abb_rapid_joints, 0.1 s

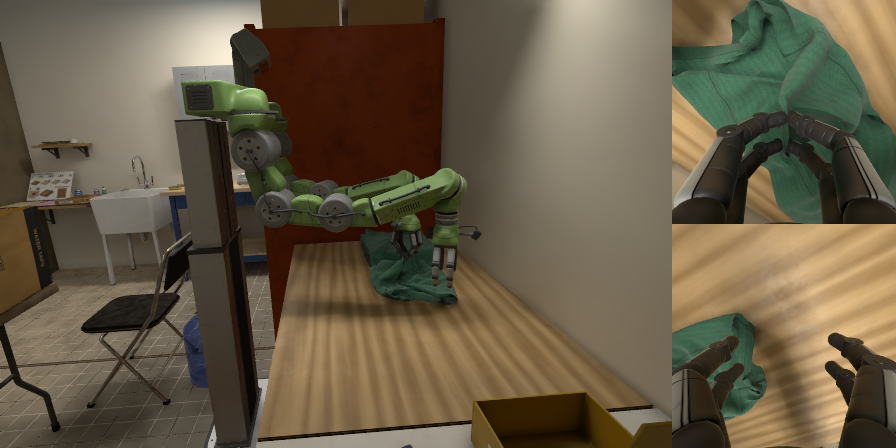R joints 10 15 57 37 126 140 -128, 591 -287 136, 0 0 -100, -44 -90 0, 99, tips 18 -58 146, 18 57 147, -18 58 147, -18 -57 146. L joints -26 13 58 33 46 -130 28, 549 -31 108, 2 0 -100, -71 70 -2, 0, tips 18 8 145, 18 -4 143, -18 -7 145, -18 7 144. Torso joints 716. Base. Camera 245 -1193 533, 5 97 -25, 100 -6 -5
T_ROB_R: MoveAbsJ [9.8,15.1,57.0,37.1,125.8,139.9,-127.7], vmax, fine, tool0;
T_ROB_R: g_MoveTo 99.2;
T_ROB_R: Set_thumb [18.3,-57.8,146.3];
T_ROB_R: Set_index [18.4,57.4,146.6];
T_ROB_R: Set_middle [-18.4,58.0,146.6];
T_ROB_R: Set_ring [-18.4,-57.5,146.4];
T_ROB_L: MoveAbsJ [-26.3,13.0,58.4,33.3,46.5,-129.8,28.4], vmax, fine, tool0;
T_ROB_L: g_MoveTo 0.0;
T_ROB_L: Set_thumb [18.5,8.4,144.9];
T_ROB_L: Set_index [18.4,-4.0,142.8];
T_ROB_L: Set_middle [-18.4,-7.5,144.6];
T_ROB_L: Set_ring [-18.4,6.9,144.3];
Set_torso [716.2];
Set_base [0.0,0.0,0.0];

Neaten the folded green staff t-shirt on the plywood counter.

T_ROB_R: MoveAbsJ [9.8,15.2,56.9,37.1,125.8,140.0,-127.7], vmax, fine, tool0;
T_ROB_R: g_MoveTo 99.7;
T_ROB_R: Set_thumb [18.4,-58.0,146.3];
T_ROB_R: Set_index [18.4,57.8,146.5];
T_ROB_R: Set_middle [-18.4,58.4,146.6];
T_ROB_R: Set_ring [-18.4,-57.8,146.3];
T_ROB_L: MoveAbsJ [-25.7,18.5,50.5,32.3,43.1,-124.4,21.9], vmax, fine, tool0;
T_ROB_L: Set_thumb [18.2,-11.1,134.0];
T_ROB_L: Set_index [18.4,21.1,127.2];
T_ROB_L: Set_middle [-18.4,22.5,126.3];
T_ROB_L: Set_ring [-18.4,-21.7,126.7];
Set_base [0.1,0.1,0.0];
